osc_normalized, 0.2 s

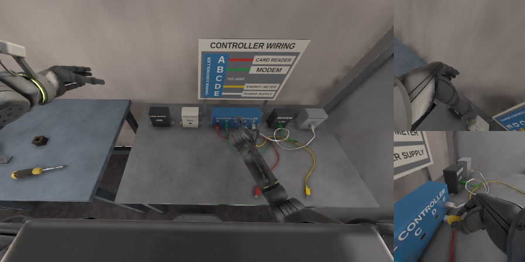R 550 -253 62, 65 6 -76, 2 -100 -6, 4, tips 13 28 104, 13 51 105, 6 38 53, -9 36 47, -18 35 43. L 468 295 431, 62 -64 -45, -67 -73 11, 81, tips 13 10 103, 18 -89 104, 3 -89 105, -11 -90 102, -24 -88 86. Base. Camera 124 3 664, 57 1 -82, 2 -100 0

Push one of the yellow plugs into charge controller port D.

[0.060, 0.004, -0.037, -0.009, 0.002, -0.060, 1.00, 0.000, 0.000, 0.000, 0.000, 0.000, 0.000, 0.000, 0.000, 0.000, 0.000, 0.000, 0.000, 0.000, 0.000, 0.000, 0.000, 0.000, 0.000, 0.000, 0.000, 0.000, -1.00, 0.000, 0.000, 0.000, 0.000, 0.000, 0.000, 0.000, 0.000, 0.000, 0.000, 0.000, 0.000, 0.000, 0.000, 0.000, 0.000, 0.000, 0.000]
